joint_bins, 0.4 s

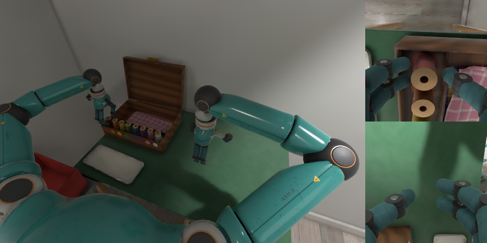R joints 132 80 -69 125 -63 98 85, 394 -180 962, 0 0 -100, -99 14 0, 24, tips 0 -21 146, 12 20 146, -12 20 147. L joints 114 79 -72 88 -81 94 27, 573 324 873, 0 1 -100, 99 -14 0, 37, tips 0 28 146, 12 -26 146, -12 -26 146. Torso joints 331. Base. Camera 1 -219 1479, 71 20 -68, 24 -97 -3

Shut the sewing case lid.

128 128 128 128 128 128 128 48 128 128 128 128 128 128 128 128 128 129 128 129 128 128 129 128 81 128 128 128 128 128 128 128 128 128 128 128 128 128
